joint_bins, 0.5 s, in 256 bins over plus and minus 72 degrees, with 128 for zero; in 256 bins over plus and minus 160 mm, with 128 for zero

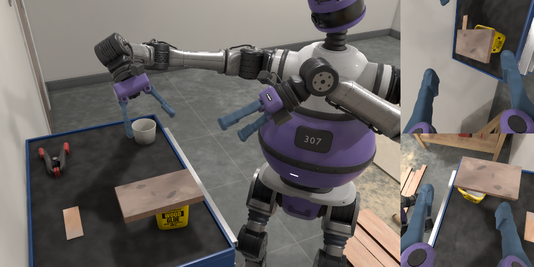R joints 100 67 -76 79 -56 82 -26, 553 -375 240, 33 65 -68, 74 -63 -25, 100. L joints 93 2 -61 75 -102 66 -47, 557 -156 279, 36 -72 -59, -72 19 -67, 100. Torso joints 242. Camera 1223 36 729, -77 -32 -56, -38 92 0

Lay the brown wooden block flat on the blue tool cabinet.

128 85 124 59 119 145 94 255 127 111 115 106 110 109 115 255 128
